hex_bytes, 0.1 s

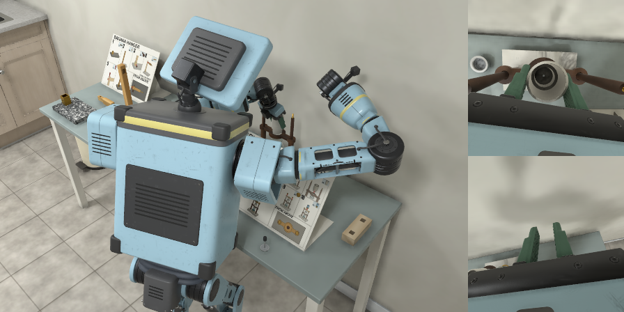R 405 804 1342, 52 66 53, 72 0 -70, 24. L 161 1000 1516, 33 91 24, 61 -1 -79, 51. Base. Camera 1207, -2 61 79, 100 3 0

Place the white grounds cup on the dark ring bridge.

800800800800800800C7E7F58028198008008009F8800800800
